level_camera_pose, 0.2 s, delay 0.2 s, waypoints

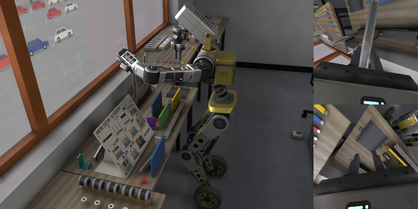R 128 775 2062, 0 100 0, 58 0 -81, 34. L -186 716 1730, 17 76 63, -57 60 -56, 26. Base. Camera 1055, -2 50 87, 100 4 0
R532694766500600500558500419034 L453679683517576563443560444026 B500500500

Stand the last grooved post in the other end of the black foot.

R532694765500600500559500419034 L450681677520572566426556462000
